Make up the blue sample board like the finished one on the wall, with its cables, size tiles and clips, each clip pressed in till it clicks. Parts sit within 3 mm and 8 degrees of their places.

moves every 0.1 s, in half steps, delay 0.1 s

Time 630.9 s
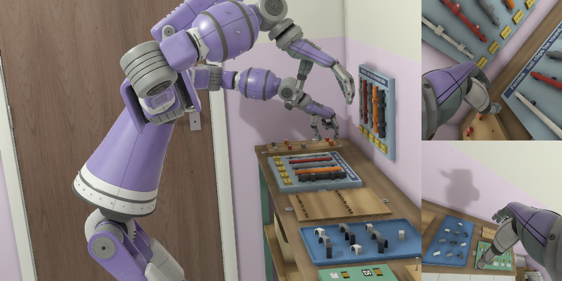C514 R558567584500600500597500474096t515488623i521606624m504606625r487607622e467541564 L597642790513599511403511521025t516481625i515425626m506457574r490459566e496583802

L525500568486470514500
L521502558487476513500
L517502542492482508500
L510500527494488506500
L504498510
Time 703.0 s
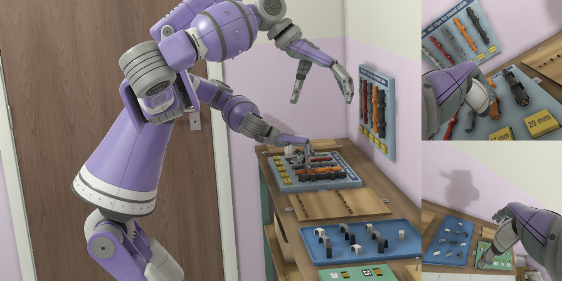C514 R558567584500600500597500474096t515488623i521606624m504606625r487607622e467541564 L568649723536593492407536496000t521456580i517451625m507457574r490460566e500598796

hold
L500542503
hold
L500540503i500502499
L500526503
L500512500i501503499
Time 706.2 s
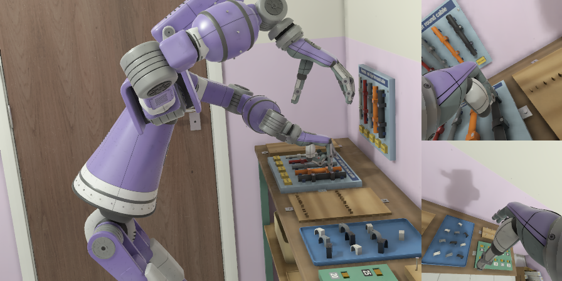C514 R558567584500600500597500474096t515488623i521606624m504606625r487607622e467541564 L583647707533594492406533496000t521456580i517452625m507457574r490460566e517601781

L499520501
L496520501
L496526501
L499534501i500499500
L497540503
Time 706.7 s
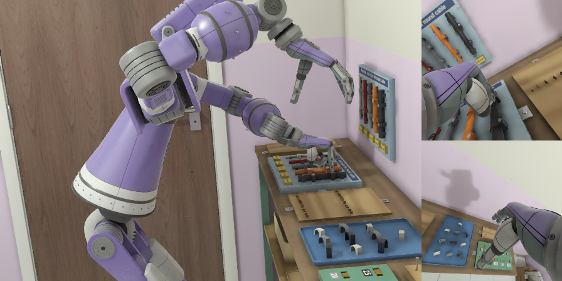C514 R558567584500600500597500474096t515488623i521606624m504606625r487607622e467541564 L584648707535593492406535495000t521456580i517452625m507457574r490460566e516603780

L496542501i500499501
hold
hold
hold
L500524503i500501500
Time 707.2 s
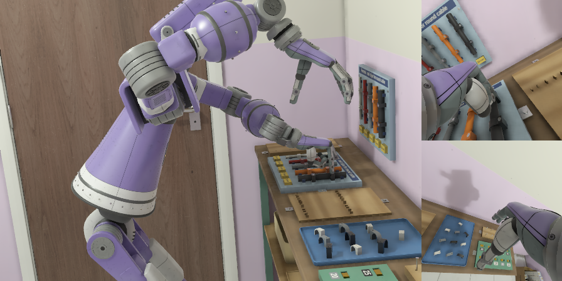C514 R558567584500600500597500474096t515488623i521606624m504606625r487607622e467541564 L583648707536593492407536495000t521456580i517451625m507457574r490460566e516603781

L497504503
L492468506501500510500e507470510
L480432508503500514500
L463422514506500520500
L448432518507500530500
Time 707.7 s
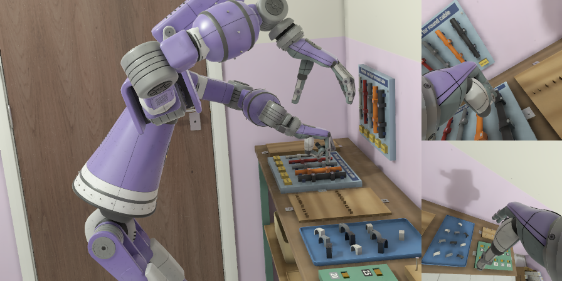C514 R558567584500600500597500474096t515488623i521606624m504606625r487607622e467541564 L577635710523597495403523496000t521456580i517452625m507457574r490460566e517595783

L443440520507500533500
L445444521508500531500e506448511
L458458517507500524500
L469470511504500518500
L483486506
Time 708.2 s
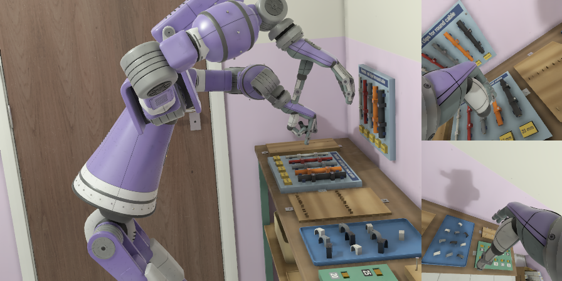C514 R558567584500600500597500474096t515488623i521606624m504606625r487607622e467541564 L564623714501600499400501497000t521456580i517452625m507457574r490460566e518584786

L496496501501500504500
hold
hold
Li500499500
Lt499500507i499491502m499500504r500500501
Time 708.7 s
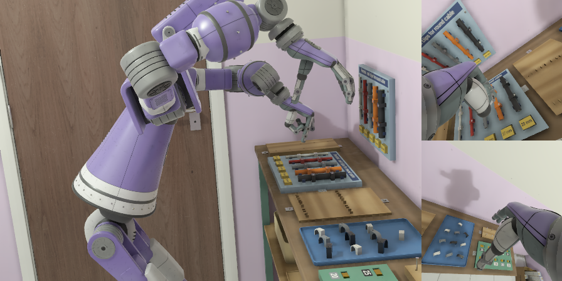C514 R558567584500600500597500474096t515488623i521606624m504606625r487607622e467541564 L564623714500600500400500497000t521456580i517452624m507457574r490460566e518584786

Lt498508529i499473505m499496521r500502513
Lt496531543i502455503m498475543r499490539
Lt495553534i502457498m498451544r498454554
Lt496548516i504472497m499442529r498436541
Lt498527502i503483496r499444517
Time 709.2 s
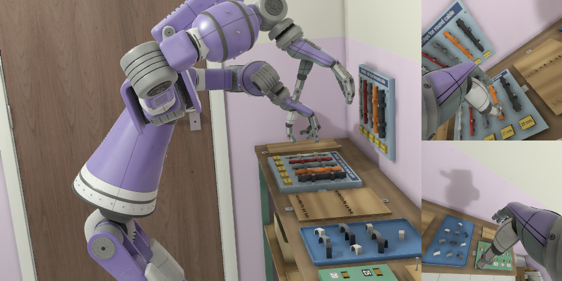C514 R558567584500600500597500474096t515488623i521606624m504606625r487607622e467541564 L564623714500600500400500497077t516501625i519403626m504414625r488423622e518584786

Lt499510498r500472500
Lt500504499m500494499r500490498
Lr500496499
hold
hold
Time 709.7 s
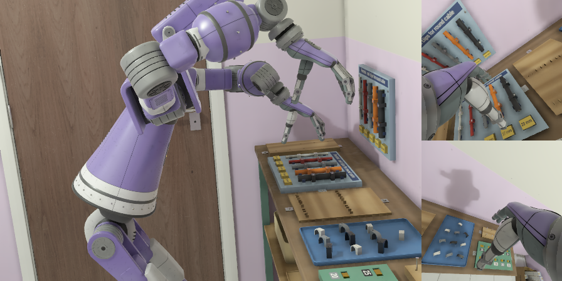C514 R558567584500600500597500474096t515488623i521606624m504606625r487607622e467541564 L564623714500600500400500497096t515512623i521394624m504394625r488393622e518584786

hold
hold
hold
hold
hold
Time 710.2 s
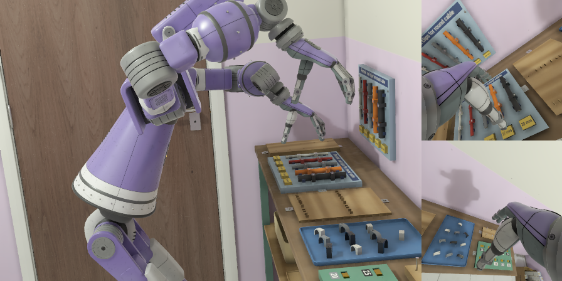C514 R558567584500600500597500474096t515488623i521606624m504606625r487607622e467541564 L564623714500600500400500497096t515512623i521394624m504394625r488393622e518584786

hold
hold
hold
hold
hold
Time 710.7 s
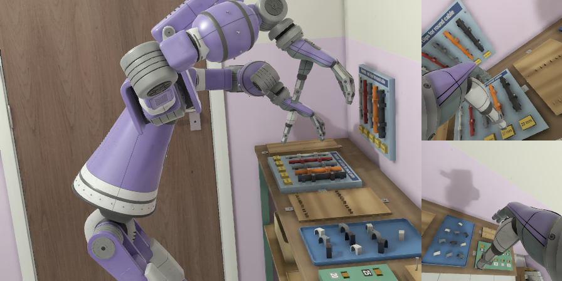C514 R558567584500600500597500474096t515488623i521606624m504606625r487607622e467541564 L564623714500600500400500497096t515512623i521394624m504394625r488393622e518584786

done
